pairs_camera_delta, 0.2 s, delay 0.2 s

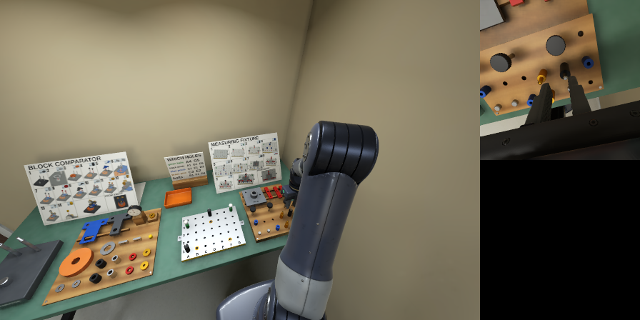R 236 208 741, 0 79 61, 97 -16 21, 26. Base. Camera 707, 0 -79 -61

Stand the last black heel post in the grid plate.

position x=+10 y=+7 z=+6 rotation rx=+0.0 ry=+0.2 rz=-0.3 | base forward=+0 left=+0 turn_left=+0.0
